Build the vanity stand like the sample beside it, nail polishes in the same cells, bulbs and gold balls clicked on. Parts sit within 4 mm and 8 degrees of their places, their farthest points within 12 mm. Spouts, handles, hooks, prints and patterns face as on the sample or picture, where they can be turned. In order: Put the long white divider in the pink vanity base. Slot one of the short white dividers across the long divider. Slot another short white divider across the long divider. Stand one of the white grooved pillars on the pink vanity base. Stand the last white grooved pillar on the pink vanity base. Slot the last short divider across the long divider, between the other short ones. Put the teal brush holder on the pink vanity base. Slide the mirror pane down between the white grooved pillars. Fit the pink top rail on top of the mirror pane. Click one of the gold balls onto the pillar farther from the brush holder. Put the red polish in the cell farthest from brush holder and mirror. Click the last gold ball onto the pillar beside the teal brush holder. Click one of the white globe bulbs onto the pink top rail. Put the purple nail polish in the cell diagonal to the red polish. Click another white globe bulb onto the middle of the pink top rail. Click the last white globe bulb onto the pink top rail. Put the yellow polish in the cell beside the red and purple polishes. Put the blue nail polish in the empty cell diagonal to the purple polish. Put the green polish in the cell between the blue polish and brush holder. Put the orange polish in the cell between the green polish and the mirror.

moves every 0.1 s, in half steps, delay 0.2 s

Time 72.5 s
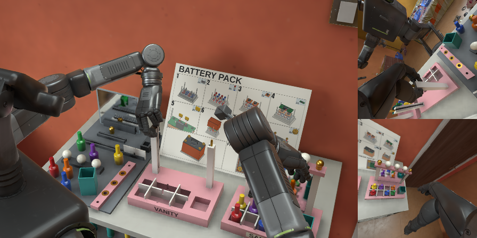C536 R549673428500600500585500553096t515488623i521606624m504606625r487607622l472604602e543653342 L479708520530594488539499592013t514468624i524439624m506439624r490458556l478458551e411670513

L499532503
L498534501t505465484
L496538501
L495542504
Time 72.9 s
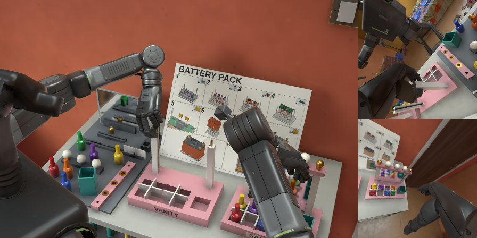C536 R549673427500600500585500553096t515488623i521606624m504606625r487607622l472604602e543653342 L479709520531594488539499592013t514467624i524439624m505439624r490458556l478458551e411671513

L496544508
L498542507
L499538504
L498534505
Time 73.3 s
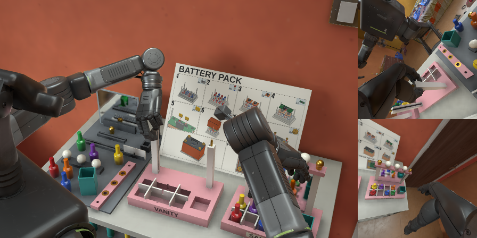C536 R549673427500600500585500553096t515488623i521606624m504606625r487607622l472604602e543653342 L479712520531594488539499592013t514467624i524439625m505439624r490458556l478458551e411672512

hold
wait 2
L495512498
L493498492t504474489i498512496m500512495
L495496493t501491498i499504499m500504499
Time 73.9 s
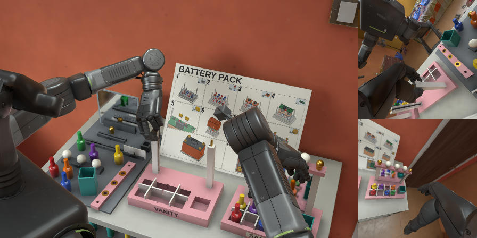C536 R549673427500600500585500553096t515488623i521606624m504606625r487607622l472604602e543653342 L479712520531594488539499592013t514467624i524439625m505439624r490458556l478458551e412672512

L496496495t499500500i500499500m500500499
Lt499501500i500499500m500499500
Lt499501499i500498499m500499499
Lt500501500i500498500m500498500
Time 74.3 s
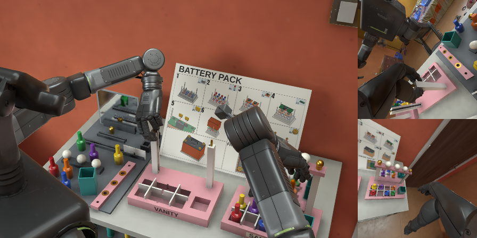C536 R549673428500600499585501553096t515488623i521606624m504606625r487607622l472604602e543653342 L479712520530595488539500592014t514468624i524438625m505438625r490458556l478458551e410672513

Lt500506499i500494500m500494500r500501501l500501501
Lt501509500i500493501m501492501r500503503
Lt501507500m501494501r500502506l501502505
Lt501503500l501501504
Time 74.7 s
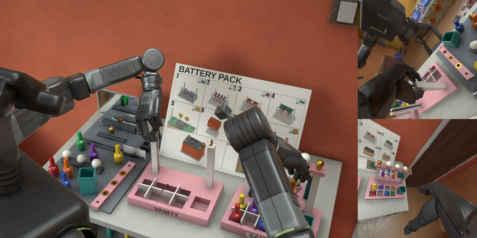C536 R549673428500600500585500553096t515488623i521606624m504606625r487607622l472604602e543653342 L479712519530595488539499592021t514471624i524434625m505435625r490458556l478458551e410672513

L497496499
L497478499r500500502l501501503
L497460499500498500500r500500502
L498450501500490500500r500500502l500501502
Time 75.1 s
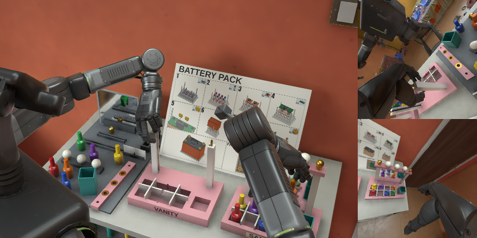C536 R549673428500600499585500553096t515488623i521606624m504606625r487607622l472604602e543653342 L479712519530595488539499592033t515478624i524429625m506429625r490460562l479460556e410672513

L496454501500482500500t500498501i500503500m501503500r500500503l500500502e486478507
L494462502499472503500t500492501i500505500m501505500e474482510
L492472503499464504500t500495500i500505500m500505500
L491478505499460504500t500494500i500505500m500506500
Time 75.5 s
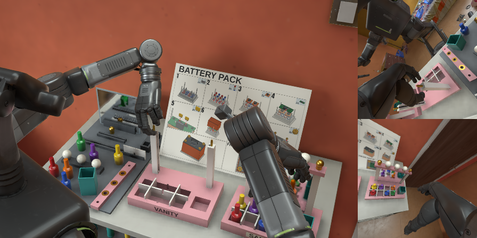C536 R549673428500600499585500553096t515488623i521606624m504606625r487607622l472604602e543653342 L479703519530595490533499594032t515477624i524430625m506430626r490460565l479461558e409669514

L491480505499460504500t500496499i500502499m500502499
L489482506499460504500t501485496i499507498m500506497r500500498l500499499
L489484506499458503500t500498500i500501500m500501500r500499500l500499500
L490486508499460503500t501491497i499505499m500506499r500500499l500500499
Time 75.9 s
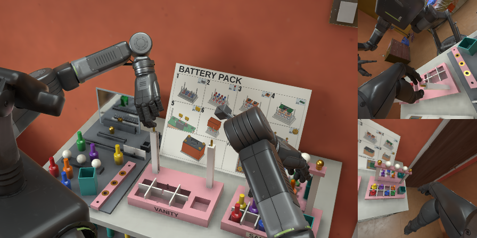C536 R549673428500600499585500553096t515488623i521606624m504606625r487607622l472604602e543653342 L477698521529596498508500600019t515470625i524436625m506436625r490460566l479461559e402668516

L488490509499460503500t499506502i500498501m500499502r500500501l500500501
L489492510497460503500i500499501m500499501
L487494511497458503500e457496505
L487496511497460503500
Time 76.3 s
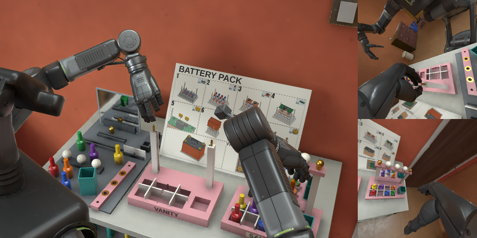C536 R549673428500600499585500553096t515488623i521606624m504606625r487607622l472604602e543653342 L476696522526596505479501598007t516462623i523440624m506441624r490460565l479461559e393668518

L487498511497460503500
L488502513497460503500
L486504514497460503500
L486506516497460503500
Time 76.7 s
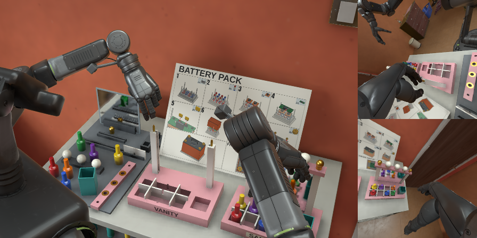C536 R549673428500600499585500553096t515488623i521606624m504606625r487607622l472604602e543653342 L473696525521597510452502588015t515468625i523438626m506438625r490460566l478461560e385668518

L486508514496460501500
L486512514498460501500
L484514514498460501500
L485516516496460501500e463496497
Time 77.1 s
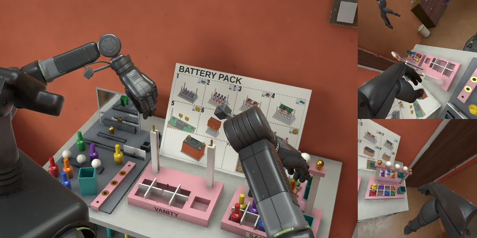C536 R549673428500600499585500553096t515488623i521606624m504606625r487607622l472604602e543653342 L471697528516598512430502571015t515468625i523438626m506438625r490460566l478461560e378669518

L485518516496460501500
L485520516496460501500
L485522516496460501500
L485524516496460499500
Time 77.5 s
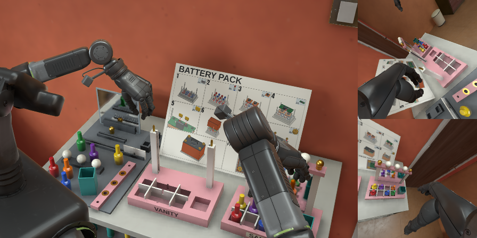C536 R549673428500600499585500553096t515488623i521606624m504606625r487607622l472604602e543653342 L468701532511598514412503548015t515468625i523438626m506438625r490460566l478461560e370668518

L485524516496458499500
L485526516496458499500
L484528514496460499500
L484528514496460499500
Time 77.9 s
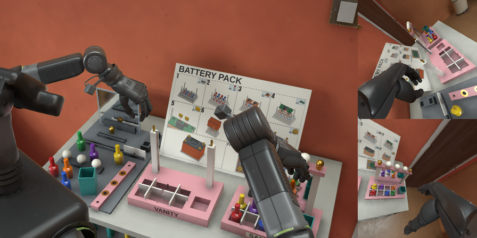C536 R549673428500600499585500553096t515488623i521606624m504606625r487607622l472604602e543653342 L465705535507599514403504525015t515468625i523438626m506438625r490460566l478461560e365669517

L486528514497460499500
L486530514497458499500
L486530514497460497500
L486530514495460498500
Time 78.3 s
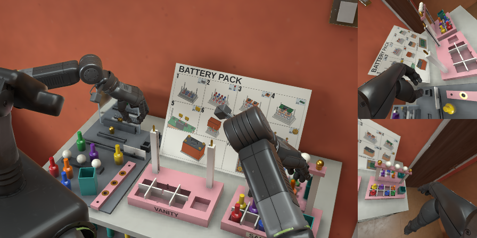C536 R549673428500600499585500553096t515488623i521606624m504606625r487607622l472604602e543653342 L462712539503599512400504493015t515468625i523438626m506438625r490460566l478461560e360670515

L488532513497460497500e495504498
L488532513497458497500
L488530513497458497500
L487530511497460497500
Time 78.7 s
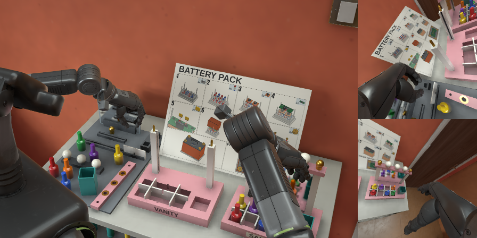C536 R549673428500600499585500553096t515488623i521606624m504606625r487607622l472604602e543653342 L459718541502600510405505469015t515468625i523438626m506438625r490460566l478461560e358672515

L489532510497460497500
L490530508497460497500
L492530507499458496500
L494530506499458496500
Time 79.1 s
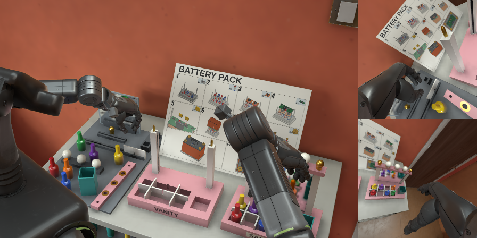C536 R549673428500600499585500553096t515488623i521606624m504606625r487607622l472604602e543653342 L457725544502600508420506440015t515468625i523438626m506438625r490460566l478461560e358674514

L493530505499458496500
L493530505499460496500
L493532505499462496500e520516501
L495536504499472498500
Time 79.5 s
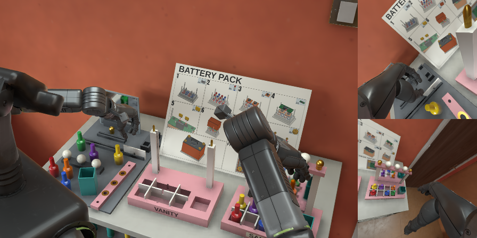C536 R549673428500600499585500553096t515488623i521606624m504606625r487607622l472604602e543653342 L455732546502600507441507420015t515468625i523438626m506438625r490460566l478461560e361679514

L496536501499482498500
L497522499
L497508499
hold
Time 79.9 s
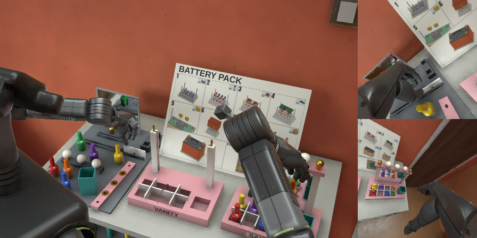C536 R549673428500600499585500553096t515488623i521606624m504606625r487607622l472604602e543652342 L455739547503600506458507409015t515468625i523438626m506438625r490460566l478461560e364682514

hold
hold
L499512498
L499526498
L497536499500498500500
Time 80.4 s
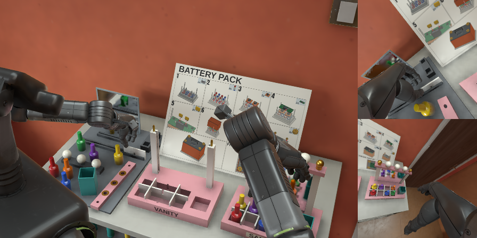C536 R549673428500600499585500553096t515488623i521606624m504606625r487607622l472604602e543652342 L455741547503600506459507409015t515468625i523438626m506438625r490460566l478461560e364683514

L499532498
L499520498
hold
hold
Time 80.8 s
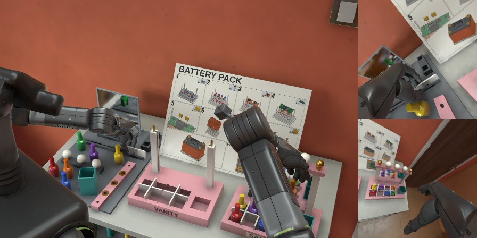C536 R549673428500600499585500553096t515488623i521606624m504606625r487607622l472604602e543653342 L455747547503600506460507409015t515468625i523438626m506438625r490460566l478461560e365685514

L497498499t500496500i500503500m500503500
Lt500494500i500506500m500505500
Lt500494500m500505500
Lt500494500i500506500m500506500
Lt500495500i500506500m500506500
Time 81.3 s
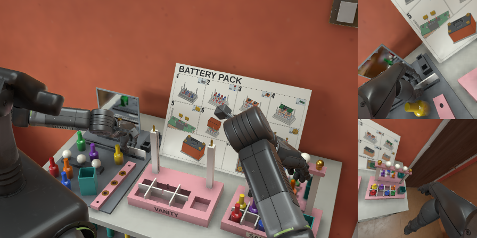C536 R549673428500600499585500553096t515488623i521606624m504606625r487607622l472604602e543652342 L454748547503600506460507409009t515465625i523440626m506441626r490460566l478461560e365686513

Lt500495500i500506500m500506500
Lt501494497i500502498m500502498r500500499
Lt502489495i499503497m499503496r500500497l500500498
L499496498t502485494i498505497m499505496l501500497
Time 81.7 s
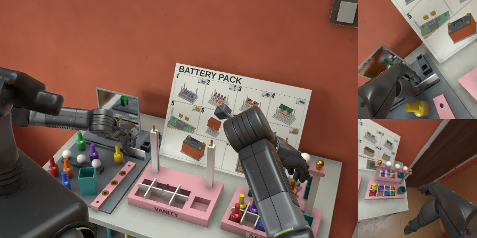C536 R549673428500600499585500553096t515488623i521606624m504606625r487607622l472604602e543652342 L454748547503600506460507409001t515462625i524446626m507446626r490460566l478461560e365686513

L499478498t501487495r500500497
L499456498502502499500r500500497l501499497
L495434491502512499500r500500497
L492420479500522500500r500500497l500500498e469458503
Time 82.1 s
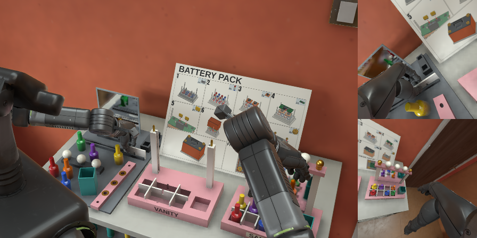C536 R549673428500600499585500553096t515488623i521606624m504606625r487607622l472604602e543653342 L455747547503600506460507409000t515460624i523445626m506445625r490460563l479461557e365686513

L490418465500532500500r500500497l500500498
L490426455500538500500
L493434445500540500500i499507497r500499498l500499498
L496436437500542500500
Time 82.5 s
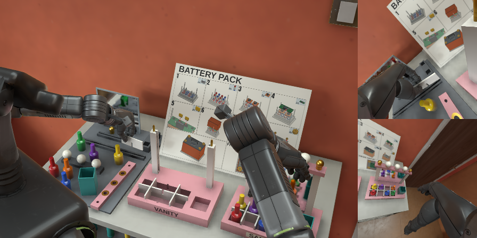C536 R549673428500600499585500553096t515488623i521606624m504606625r487607622l472604602e543652342 L453732543504600507448508415000t515460624i523445626m506445625r490460559l479460554e359678514

L501442432498542501500
L507446431498542501500i499506498r500499499l500499498
L513452431498542501500
L522456430500542500500
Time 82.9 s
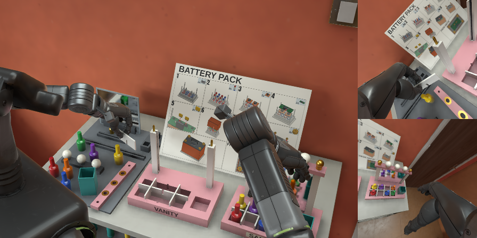C536 R549673428500600499585500553096t515488623i521606624m504606625r487607622l472604602e543652342 L453720531505600505426508433000t515460624i524446625m506445625r490459558l478459552e352673512

L529462434499540498500r499499499
L538468435499540498500
L543476442498542501500e537492514
L549484448498542501500
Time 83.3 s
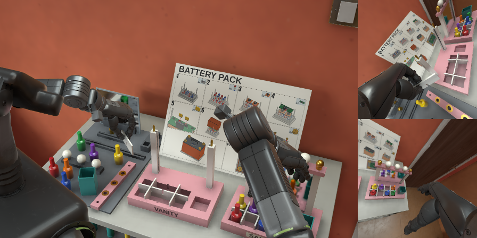C536 R549673428500600499585500553096t515488623i521606624m504606625r487607622l472604602e543652342 L456712519506600504411507454000t515460624i524446625m506445625r490458557l478458551e353671513

L554494455500542500500
L559504457500542500500
L560516466500540500500
L561530474499540498500
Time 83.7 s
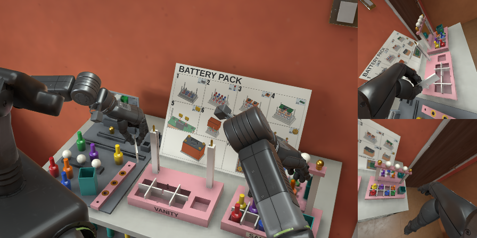C536 R549673428500600499585500553096t515488623i521606624m504606625r487607622l472604602e543653342 L467708506507600501401507485000t515460624i524446625m506445625r490458556l478458551e362670516

L556546480499542498500
L550560486500542500500
L542578491500538500500
L530588495499534498500e540542492
